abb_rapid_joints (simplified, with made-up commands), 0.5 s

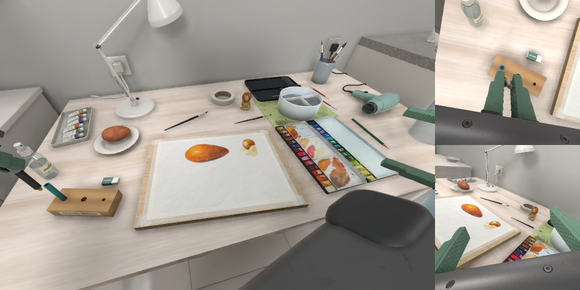R joints 6 16 90 138 -61 78 -60, 260 -463 216, 94 34 -7, 33 -84 43, 110. L joints 132 45 -80 107 -99 85 45, 581 185 192, 40 -13 -91, -31 -95 0, 10. Torso joints 276. Base. Head -30 45. Camera 224 -40 439, 61 -35 -71, -50 -87 0
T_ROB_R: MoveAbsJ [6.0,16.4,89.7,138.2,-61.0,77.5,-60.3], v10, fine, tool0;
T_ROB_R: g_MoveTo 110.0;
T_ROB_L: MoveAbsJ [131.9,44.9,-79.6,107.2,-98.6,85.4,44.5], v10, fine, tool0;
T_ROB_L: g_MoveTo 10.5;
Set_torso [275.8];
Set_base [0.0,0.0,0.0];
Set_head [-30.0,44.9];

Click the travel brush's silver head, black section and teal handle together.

T_ROB_L: MoveAbsJ [131.8,45.8,-79.4,107.3,-98.5,85.4,43.7], v20, fine, tool0;
T_ROB_L: g_MoveTo 0.0;
Set_base [0.0,0.1,0.0];
Set_head [-26.5,44.9];
